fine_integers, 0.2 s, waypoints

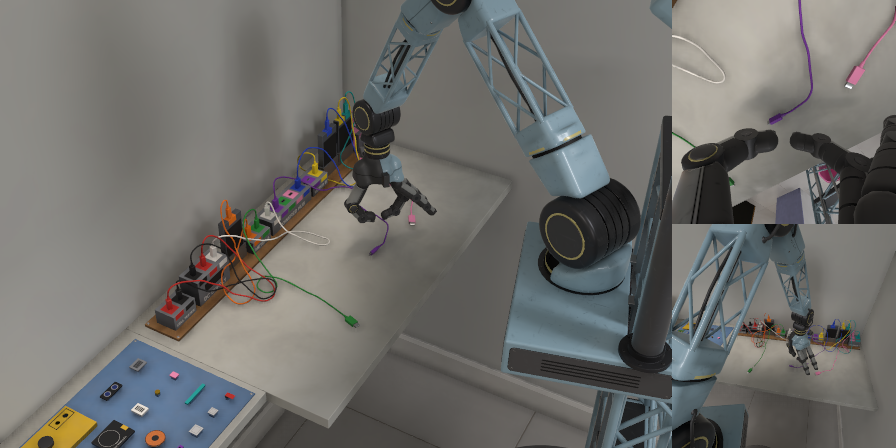R 529 -328 908, -5 8 -100, -84 -54 -1, 13, tips 0 -19 158, 30 125 157, 0 17 160, -30 125 157. Base. Camera 122 1434 2290, 22 -76 -61, -96 -27 -2
52896,-32810,90844,-27119,14758,1254,1334,0,-1933,15764,3034,12452,15704,0,1731,16026,-3034,12456,15679,0,0,0

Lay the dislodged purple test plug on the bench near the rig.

53000,-32157,90532,-24835,18811,1816,1376,0,-1934,15816,3034,12429,15713,0,1734,16058,-3034,12436,15665,2,0,2
